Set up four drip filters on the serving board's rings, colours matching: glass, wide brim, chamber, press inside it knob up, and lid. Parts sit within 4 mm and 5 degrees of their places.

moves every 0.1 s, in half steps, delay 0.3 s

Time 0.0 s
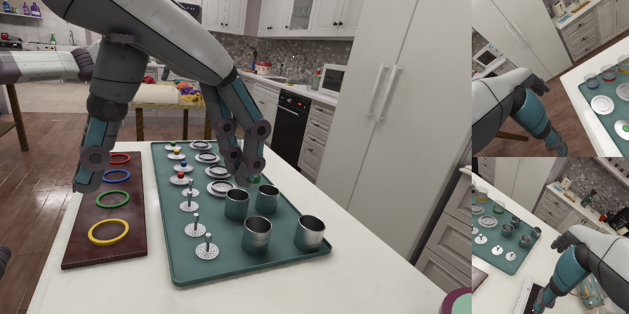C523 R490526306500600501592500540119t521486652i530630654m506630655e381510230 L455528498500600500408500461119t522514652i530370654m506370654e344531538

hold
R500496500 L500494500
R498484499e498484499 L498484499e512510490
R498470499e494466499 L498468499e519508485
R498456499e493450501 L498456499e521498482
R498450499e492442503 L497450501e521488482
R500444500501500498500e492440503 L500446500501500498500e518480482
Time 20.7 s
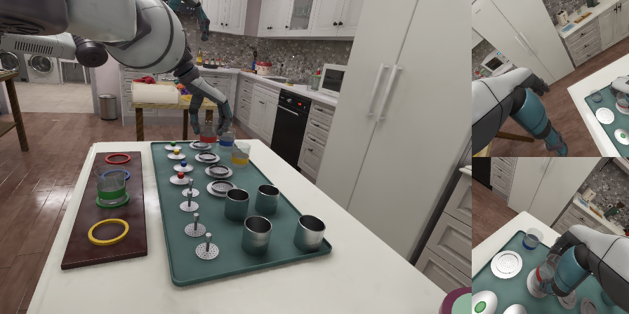C523 R483559447501600501593499536050t522521653i530591655m505592655e442485323 L455490498501600500408500461119t522514652i530370654m506370654e355514524

R397502460e494494468
R398500463e494492477
R396502462e495494479
R396504462e497500480
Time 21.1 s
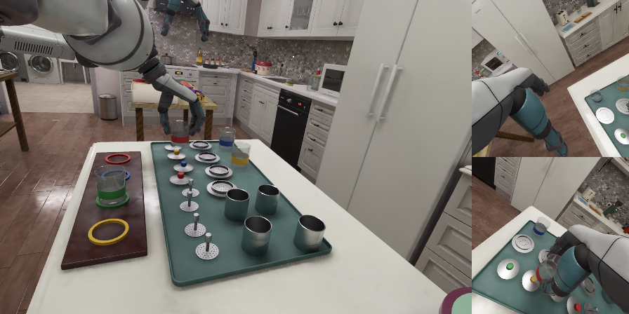C523 R462559439501600501593499536050t522521653i530591655m505592655e441484314 L455490498500600500408500461119t522514652i530370654m506370654e355514524

R398508463e498500486
R404512464e499506497
R413516468e501504503
R439520478e502510505
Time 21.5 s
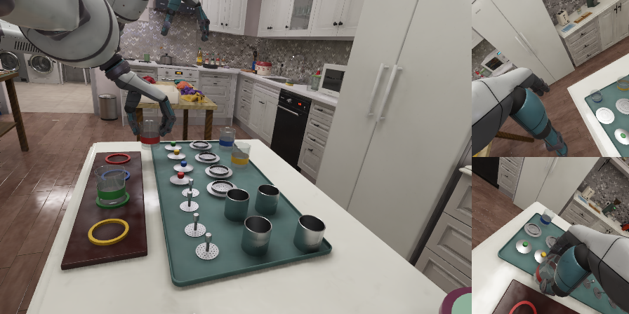C523 R441559431501600501593499536050t522521653i530591655m505592655e440483309 L455490498501600500408500461119t522514652i530370654m506370654e355513524

R465518489e503510504
R485518494e502510505
Re501500503
Rt499511498
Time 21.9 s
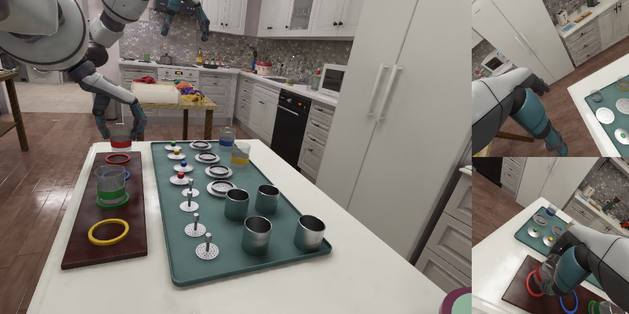C523 R424562424501600501593499536050t522521653i530591655m505592655e440484309 L455490498501600500408501461119t522514652i530370654m506370654e355513524

hold
hold
R501502498
R500508496
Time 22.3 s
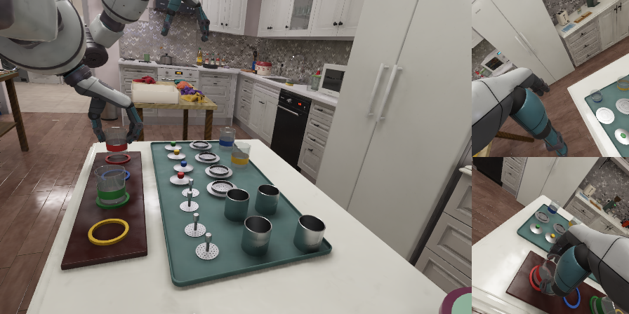C523 R423565424500600500593500536050t522521653i530591655m505592655e440485309 L455490498500600500408500461119t522514652i530370654m506370654e355514524

R499516497
R500518500
R500514500
R500508500
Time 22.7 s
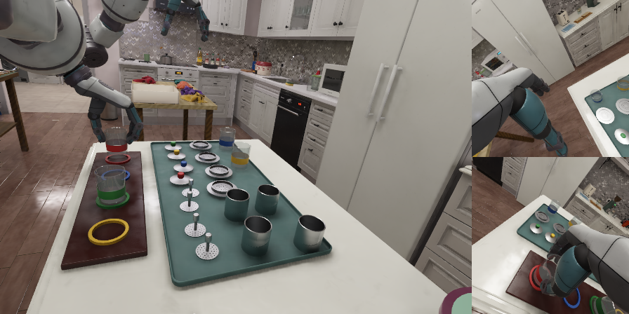C523 R423565423500600500593500536050t521521653i530591655m505592655e440486309 L455490498501600500408500461119t522514652i530370654m506370654e355514524

R500504500
hold
hold
R500502500t500509499i500495499m500496499
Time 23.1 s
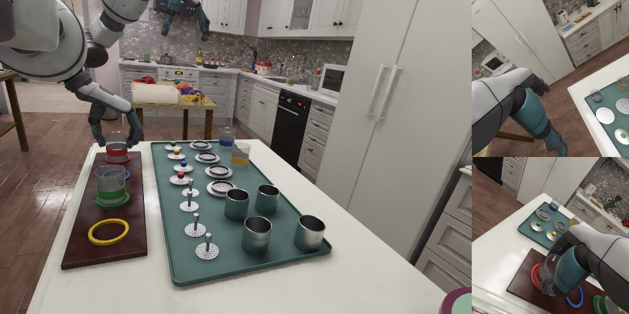C523 R423568423500600500593500536050t521521653i530591655m505592655e440488309 L455490498500600500408500461119t522514652i530370654m506370654e355514524

R500504500t500503500i500498500m500499500
Rt500499500i500501500m500501500
hold
R500498500t500499500i500501500m500501500
R500496500i500501500m500501500
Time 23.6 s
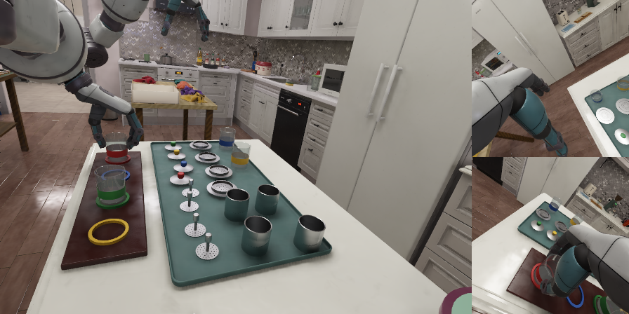C523 R423569423500600500593500536051t521521653i530591655m505592655e440488309 L455490498500600500408500461119t522514652i530370654m506370654e355514524

R500492500t500497500i500503500m500503500
R500484500t500494500i500508500m500507500
R500468500t500491500i500511500m500510500e496476498
R500452500t500494500e495464493
R507442504e494466495
